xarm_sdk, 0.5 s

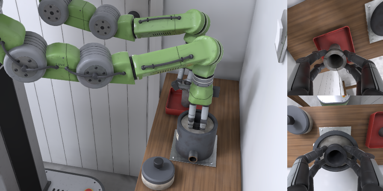R 610 3 127, 0 0 -100, 0 100 0, 39, tips 19 -27 146, 18 28 146, -18 30 146, -18 -29 146. L 563 231 100, 0 0 -100, -34 -94 0, 40, tips 19 27 146, 18 -28 146, -18 -28 146, -18 28 146. Base. Camera 611 -856 867, -16 78 -61, 98 20 1
right.set_servo_cartesian([609.8, 3.3, 127.2, -180.0, -0.1, -180.0])
right.set_gripper_position(261)
right.move_thumb(18.6, -26.6, 146.4)
right.move_index(18.4, 28.1, 146.1)
right.move_middle(-18.4, 29.9, 146.2)
right.move_ring(-18.4, -28.5, 145.9)
left.set_servo_cartesian([563.1, 230.5, 100.4, -180.0, 0.0, -20.1])
left.set_gripper_position(267)
left.move_thumb(18.7, 27.3, 146.4)
left.move_index(18.4, -28.3, 146.4)
left.move_middle(-18.4, -28.3, 146.4)
left.move_ring(-18.4, 27.8, 146.3)
base.move(0.0, 0.0, 0.0)

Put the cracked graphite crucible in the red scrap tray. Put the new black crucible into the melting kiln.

right.set_servo_cartesian([609.4, 3.5, 128.1, -180.0, -0.1, -180.0])
right.set_gripper_position(348)
right.move_thumb(18.7, -35.8, 146.7)
right.move_index(18.4, 35.4, 146.5)
right.move_middle(-18.4, 37.3, 146.5)
right.move_ring(-18.4, -35.8, 146.2)
left.set_servo_cartesian([563.5, 230.4, 101.4, -179.9, 0.1, -20.1])
left.set_gripper_position(350)
left.move_thumb(18.8, 35.5, 146.5)
left.move_index(18.4, -35.7, 146.6)
left.move_middle(-18.4, -35.6, 146.6)
left.move_ring(-18.4, 35.0, 146.5)
